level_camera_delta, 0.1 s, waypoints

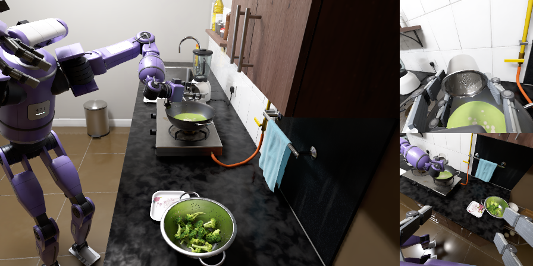R -412 225 734, 67 63 39, 45 8 -89, 128. L 18 470 1280, 81 19 56, 57 0 -82, 78. Camera 777, 3 48 88, 100 -7 0

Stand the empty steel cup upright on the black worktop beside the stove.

R500500500 L499499500500499500491
